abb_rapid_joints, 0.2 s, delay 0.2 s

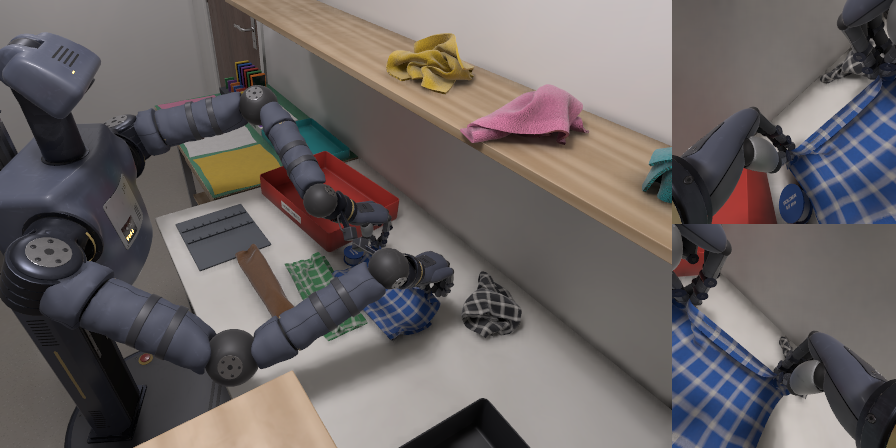R joints 60 15 -31 63 50 -61 -18, 756 -113 888, 25 13 -96, 77 57 28, 0, tips 13 43 124, 21 49 125, 3 51 126, -12 47 122, -27 49 110. L joints 103 10 -116 82 51 -75 102, 675 46 887, 25 13 -96, -92 -29 -28, 0, tips 14 -38 125, 23 -49 125, 6 -50 125, -10 -43 56, -22 -42 51. Torso joints 586. Base. Camera 488 -759 1588, 7 78 -62, 100 -8 1
T_ROB_R: MoveAbsJ [60.2,15.2,-30.9,62.9,49.8,-60.7,-17.6], vmax, fine, tool0;
T_ROB_R: g_MoveTo 0.0;
T_ROB_R: Set_thumb [12.5,42.7,123.5];
T_ROB_R: Set_index [21.3,48.8,125.2];
T_ROB_R: Set_middle [2.6,50.5,125.6];
T_ROB_R: Set_ring [-12.4,46.9,121.8];
T_ROB_R: Set_little [-27.1,49.0,109.6];
T_ROB_L: MoveAbsJ [103.1,9.8,-116.0,82.4,51.3,-75.0,102.2], vmax, fine, tool0;
T_ROB_L: g_MoveTo 0.0;
T_ROB_L: Set_thumb [13.6,-37.7,124.7];
T_ROB_L: Set_index [23.4,-48.9,125.2];
T_ROB_L: Set_middle [6.3,-50.4,125.5];
T_ROB_L: Set_ring [-9.8,-42.7,55.6];
T_ROB_L: Set_little [-21.7,-41.6,50.9];
Set_torso [586.2];
Set_base [0.0,0.0,0.0];

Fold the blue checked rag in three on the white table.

T_ROB_R: MoveAbsJ [60.4,14.9,-31.0,62.0,49.8,-60.3,-18.0], vmax, fine, tool0;
T_ROB_R: Set_thumb [19.3,75.7,105.2];
T_ROB_R: Set_index [18.5,29.1,114.9];
T_ROB_R: Set_middle [4.7,39.8,120.0];
T_ROB_R: Set_ring [-12.4,47.4,121.8];
T_ROB_R: Set_little [-27.0,49.0,109.6];
T_ROB_L: MoveAbsJ [102.8,9.8,-116.0,81.9,51.2,-74.8,102.0], vmax, fine, tool0;
T_ROB_L: Set_thumb [19.4,-74.9,105.4];
T_ROB_L: Set_index [18.3,-31.5,116.6];
T_ROB_L: Set_middle [4.3,-33.5,114.9];
T_ROB_L: Set_ring [-9.9,-42.3,55.7];
T_ROB_L: Set_little [-21.1,-41.3,50.8];
